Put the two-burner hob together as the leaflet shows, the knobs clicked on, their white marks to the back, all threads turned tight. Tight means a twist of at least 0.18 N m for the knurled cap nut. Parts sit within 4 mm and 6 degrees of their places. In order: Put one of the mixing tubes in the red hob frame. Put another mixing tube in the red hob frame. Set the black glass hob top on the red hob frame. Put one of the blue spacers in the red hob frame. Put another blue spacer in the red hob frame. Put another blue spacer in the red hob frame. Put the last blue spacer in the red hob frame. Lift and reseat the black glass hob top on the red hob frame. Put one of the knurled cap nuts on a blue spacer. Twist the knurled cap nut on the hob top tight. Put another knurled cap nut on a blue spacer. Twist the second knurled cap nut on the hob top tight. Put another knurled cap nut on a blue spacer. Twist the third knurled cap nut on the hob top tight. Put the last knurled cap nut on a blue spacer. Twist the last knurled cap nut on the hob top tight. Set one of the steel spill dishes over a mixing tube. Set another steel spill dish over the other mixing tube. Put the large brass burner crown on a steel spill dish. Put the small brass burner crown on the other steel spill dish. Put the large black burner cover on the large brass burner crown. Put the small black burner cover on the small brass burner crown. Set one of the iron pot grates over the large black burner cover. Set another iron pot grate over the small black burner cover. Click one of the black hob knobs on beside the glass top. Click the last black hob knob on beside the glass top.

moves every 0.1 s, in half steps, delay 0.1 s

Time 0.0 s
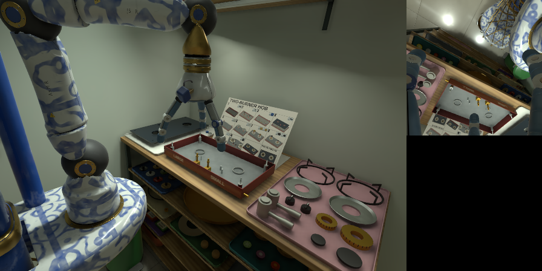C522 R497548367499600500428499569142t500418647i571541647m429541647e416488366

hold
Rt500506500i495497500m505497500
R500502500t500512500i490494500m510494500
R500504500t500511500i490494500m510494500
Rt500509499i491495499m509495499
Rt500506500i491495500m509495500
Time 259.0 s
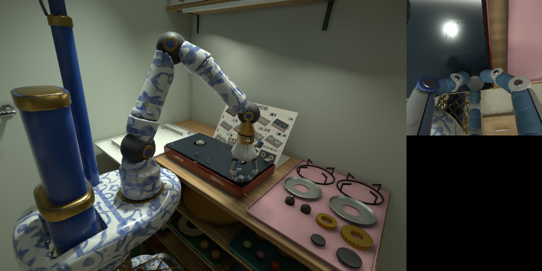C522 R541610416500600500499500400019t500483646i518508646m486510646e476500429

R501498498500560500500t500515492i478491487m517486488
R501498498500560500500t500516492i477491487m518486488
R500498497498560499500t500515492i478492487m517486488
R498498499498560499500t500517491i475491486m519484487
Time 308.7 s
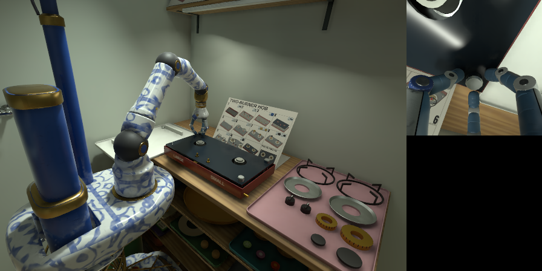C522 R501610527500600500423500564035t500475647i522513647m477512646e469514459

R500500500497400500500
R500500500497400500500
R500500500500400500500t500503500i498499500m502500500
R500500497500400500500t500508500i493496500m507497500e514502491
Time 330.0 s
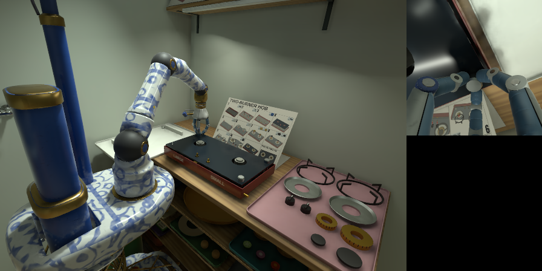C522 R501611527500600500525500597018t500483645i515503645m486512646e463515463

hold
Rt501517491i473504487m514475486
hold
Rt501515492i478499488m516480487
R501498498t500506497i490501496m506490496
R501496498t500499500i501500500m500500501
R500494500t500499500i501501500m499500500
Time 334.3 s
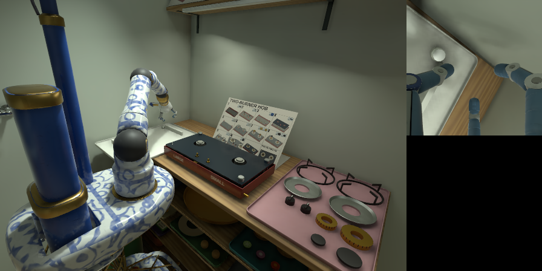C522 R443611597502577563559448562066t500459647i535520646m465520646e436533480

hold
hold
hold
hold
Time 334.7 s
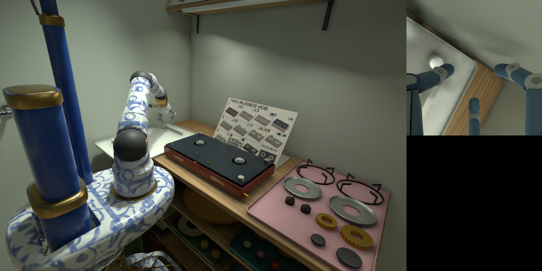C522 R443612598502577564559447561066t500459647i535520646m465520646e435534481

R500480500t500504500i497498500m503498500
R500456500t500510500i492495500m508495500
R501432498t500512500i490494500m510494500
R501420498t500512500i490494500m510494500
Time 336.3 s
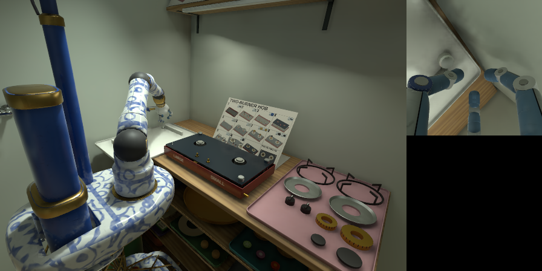C522 R439614596502581559532444576035t500474646i522513646m478513646e434536482

R500510500
R501522498
R500524500
R500518500
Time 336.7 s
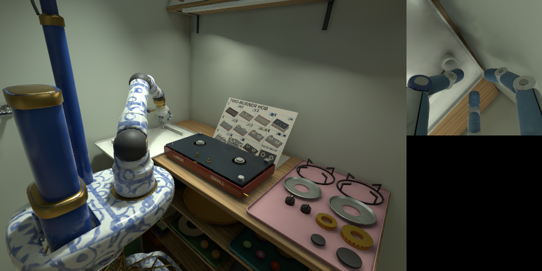C522 R439618596502581559533444576035t500474646i522513646m478513646e434537483

R500518500
R501516498
R500510500
hold
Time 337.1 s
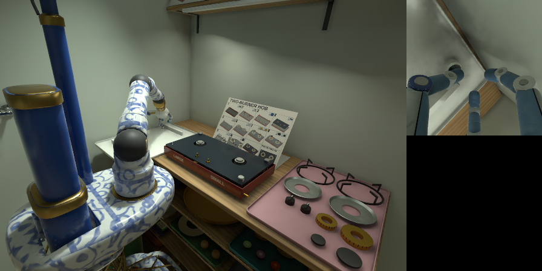C522 R439621596502581559533444576035t500475646i522513646m478513646e434539483

hold
hold
Rt500499501
R500502500
hold
R500504500
Rt500498501
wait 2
R499502492t500497501
R493504475t500496501
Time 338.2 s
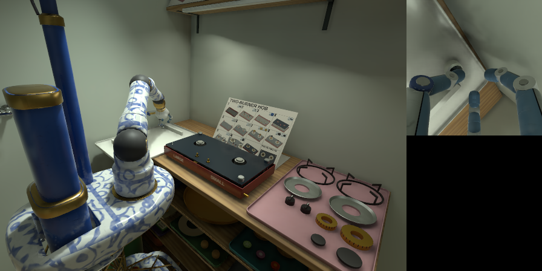C522 R439621596502581559533444576034t500476646i522513646m478513646e433538483

R493504463t500495502
R495502456
R499502454t500494502
R501504454t500493502
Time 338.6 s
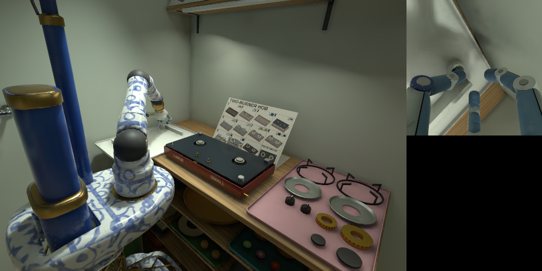C522 R438622588502581559533443576033t500477646i522513646m478513646e432530478

R501504454
R501506454t500492502
R501504454499500502500
R501504454t500491503
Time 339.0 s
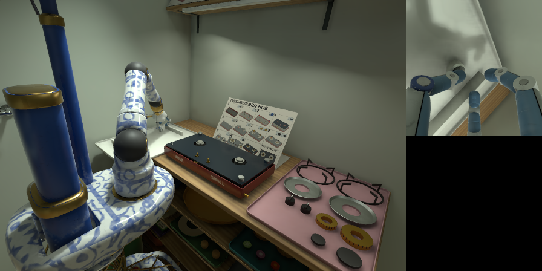C522 R438622576502580559533443576033t500477646i522513646m478513646e433523473

R502504457t500490503
R503504462
R503506472t500490503
R501506486
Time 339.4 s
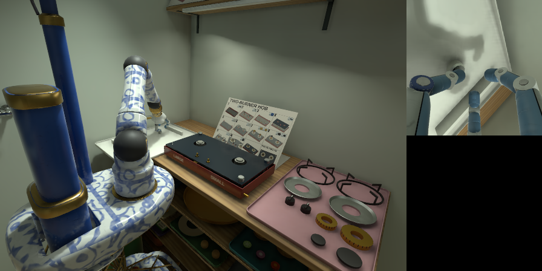C522 R438621569502580560533443575033t500476646i522513646m478513646e434518469

Rt500489503
hold
Rt500488503
R501506498494498498500
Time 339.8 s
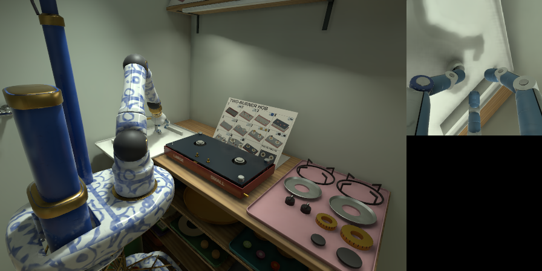C522 R438621568502580559533443576034t500476646i522513646m478513646e434518468

R500504497487498498500t500488503
R498504499478498499500t500487503
R498506499468496499500t500488503
R497506498464494499500
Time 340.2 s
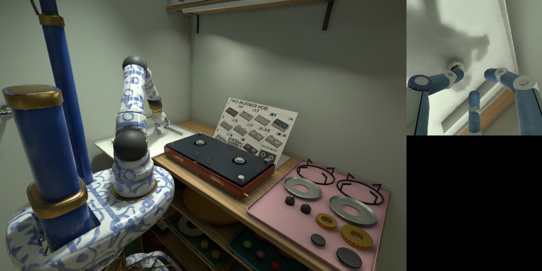C522 R437621567501589546531456584036t500473646i522513646m478513646e433520470

R497504498462494497500
R498504499462496497500
R497504500461496499500t500494502
R497504500463494500500t500498501
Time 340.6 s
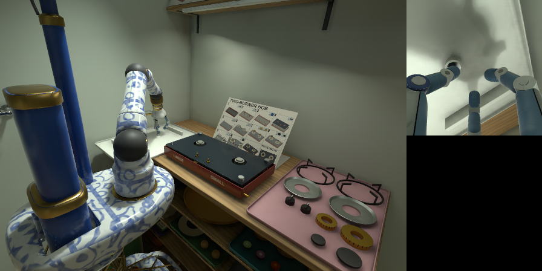C522 R436622566501598519526482595041t500465649i522513647m478513646e433530478

R499504502467494501500t500503500
R498510499476496500500t500508498
R500524497486498499500t500508498
R500528497t500506498
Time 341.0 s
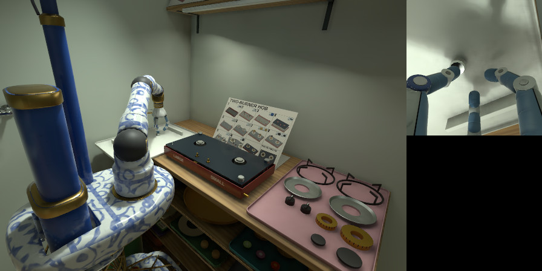C522 R436624565500600500523500597037t500471647i522513646m478513646e435543485

R500532500t500504499
R500534503t500506500i495497500m505497500
Rt500509501i491494500m509494500
R501532508i490494500m510494500
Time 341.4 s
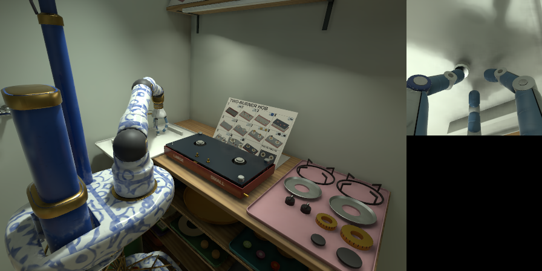C522 R436625564499600498523502597028t500476645i518511647m482511647e435544486

Rt500508502i495497500m505497500
Rt500510501i495497500m505497500
Rt500507500i499499499m501499499
Rt500503498i493496497m507496497
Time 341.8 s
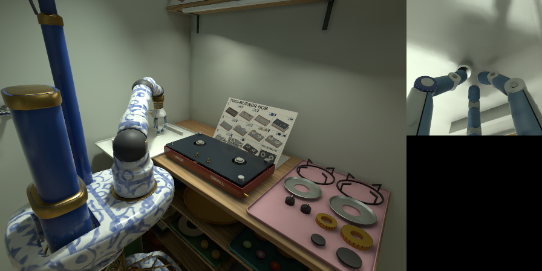C522 R436624564499600498523502597013t500483646i512507647m488507647e435544486

Rt500504498i489494495m511494495
Rt500506498i488493494m512494494
hold
Rt500502501i495498498m504499498
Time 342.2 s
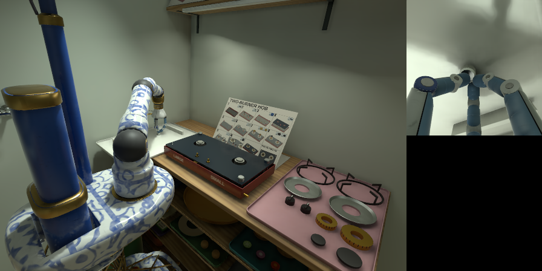C522 R436625564500600499523501597001t500487642i506502644m494502644e435544486

Rt500499502i497499499m503500499
hold
hold
Ri495499498m504499498
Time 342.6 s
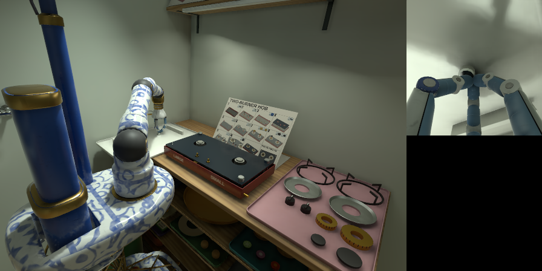C522 R436626565500600500523501597000t500490640i507503645m494503644e435544486

R502522504t500496504i494498497m505498497
Rt500497504i493497496m506497497
Rt500495504i495498497m504498497
R500518503t500490505i503502499m496503500
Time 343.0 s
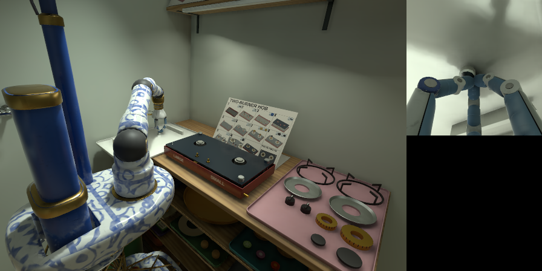C522 R436626565500600500523500597000t500492640i507503645m494503644e435544486

Rt500485507i512507502m487508502
Rt500483507i516509503m484510503
R502518501t500481508i513508502
Rt500478509
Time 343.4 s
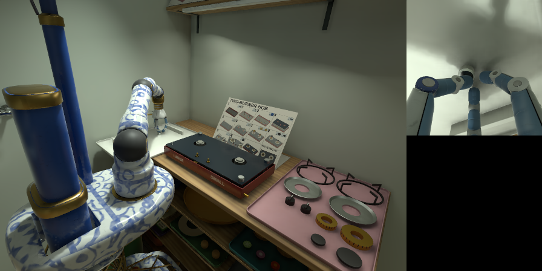C522 R436626565500600500523500597024t500488640i521512647m479512647e435544486

Rt500476509
R500508497t500473510
R500488497t500471510
R500472497t500472508
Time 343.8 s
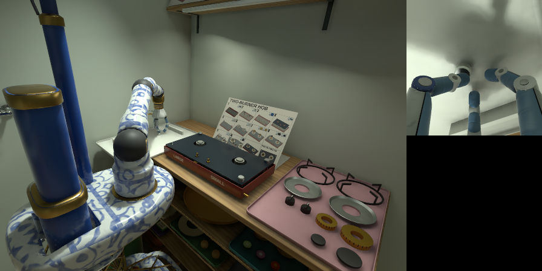C522 R436624565500600500523500597037t500473647i522513646m477513647e435543486

R500466500t500482503
R500470500500500500500t500507499
Rt500515497
Rt500516497
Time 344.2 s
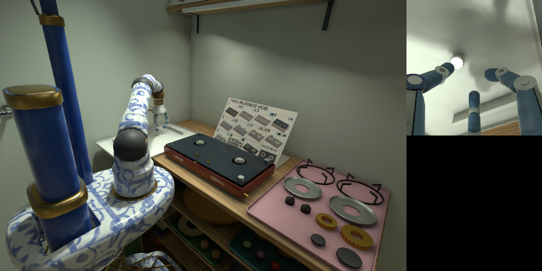C522 R436619565500600500523500597041t500466649i522513646m477513647e435542485

R500500500
hold
R500488500
R500470500
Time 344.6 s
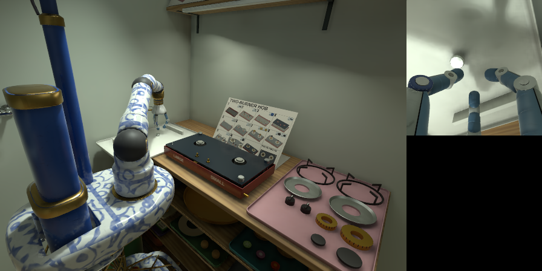C522 R436618565500600500523500597036t500474647i522513646m477513647e435541485

R500472500500492500500
R500494500500480500500
R500510500500478500500
R500512500500482500500
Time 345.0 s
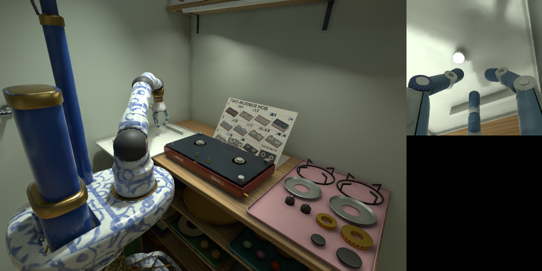C522 R436615565500600500510500599036t500474647i522513646m477513647e436540484

R501508498500488500500
R501504498
hold
hold
R496510485500496500500
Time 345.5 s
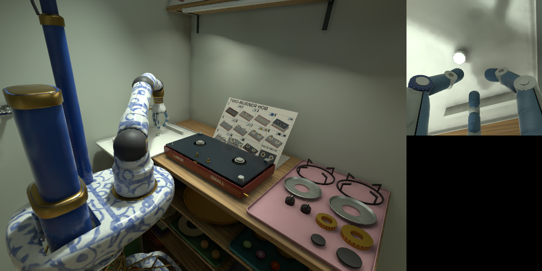C522 R436616565500600500506500600036t500474647i522513646m477513647e436540484

R492520467500490500500
R491522461500488500500
R493526465500490500500
R495532479500494500500
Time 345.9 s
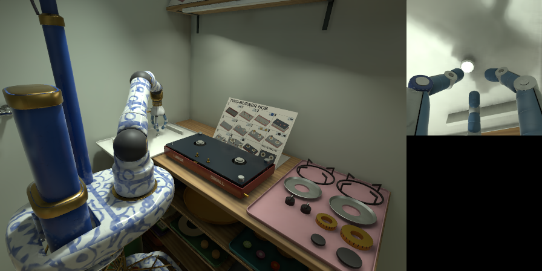C522 R434621559500600500499500600036t500474647i522513646m477513647e435532480

R499534492
R500528497
R500518500
R500508500
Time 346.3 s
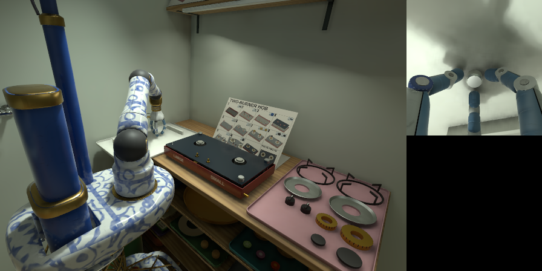C522 R434627557500600500498500600036t500474647i522513646m477513647e434534481

hold
Rt500503500i498499500m503498499
Rt500508500i493496500m508495499
Rt500512500i490494500m511494500
Rt500511500i490494500m510494500
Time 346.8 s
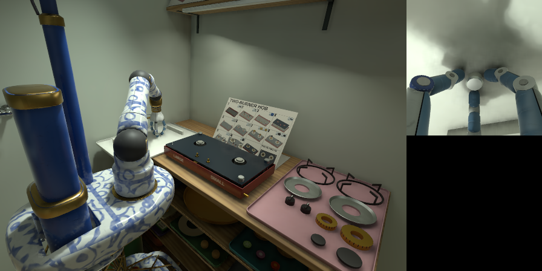C522 R434628557500600500498500600027t500479647i519511647m482511646e434534481

Rt500502499i497498499m503499499
Rt500504496i493496495m506496495
Rt500508494i489494492m511494492
Rt500508496i490494494m510494494
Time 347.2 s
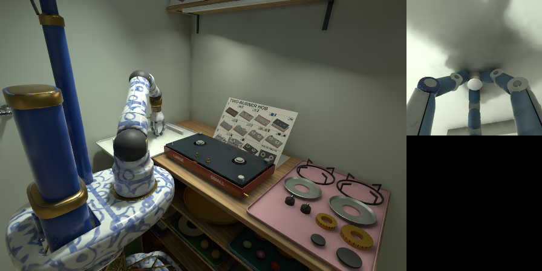C522 R434628557500600500498500600021t500482646i516509646m484509646e434534481

Rt500505498i494497497m506497497
R500500500
hold
hold
R501478498
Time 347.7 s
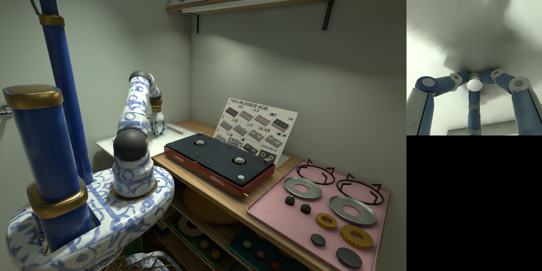C522 R434628557500600500498500600021t500482646i516509646m484509646e434534481

R503456492500498500500
R517454470500488500500
R529458447498478499500
R538462431498470499500
